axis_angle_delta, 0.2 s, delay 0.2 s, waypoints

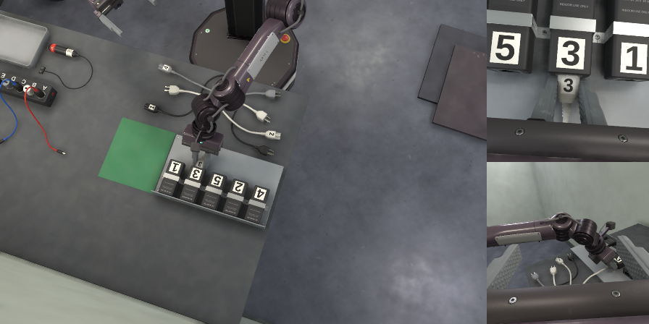R 434 -194 1150, 57 82 -7, 81 -58 -6, 110. L 727 -14 855, 49 -10 -86, -18 -98 0, 23. Camera 1061 206 2158, -26 -7 -96, -13 99 -3

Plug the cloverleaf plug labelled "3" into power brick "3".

right position: -0.1 0.0 0.0; rotation: -0.33 -0.94 0.11 0.1
left position: 0.0 0.0 0.1; rotation: -0.55 0.46 0.70 0.5; gripper: 4.2
